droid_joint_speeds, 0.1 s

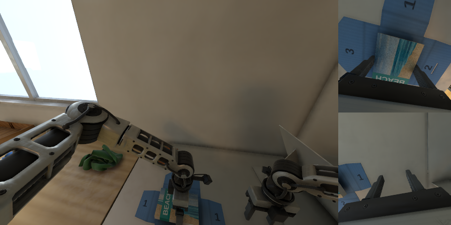R joints 97 51 -123 108 -94 60 55, 405 -232 47, 0 4 -100, 3 -100 -4, 60. L joints 94 13 -121 96 -89 59 -6, 397 30 33, 0 0 -100, -100 -4 0, 102. Torso joints 425. Base. Camera 131 19 532, 89 18 -41, 20 -98 0

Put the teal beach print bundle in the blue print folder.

[0.00, 0.00, 0.00, -0.01, 0.01, 0.00, -0.01, 0.45, -0.15, -0.17, -0.02, -0.16, -0.08, -0.05, 0.07, 0.17, 0.000, 0.000, 0.000, 0.00]
